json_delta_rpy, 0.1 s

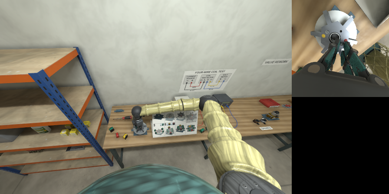R 612 -51 85, 0 0 -100, -95 -31 0, 15. Base. Camera 132 -18 883, 73 -15 -66, -21 -98 0

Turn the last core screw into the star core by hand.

{"arm": {"position": {"x": -2.1, "y": -0.5, "z": 1.0}, "rotation": {"roll": -0.1, "pitch": 0.1, "yaw": 10.0}}}
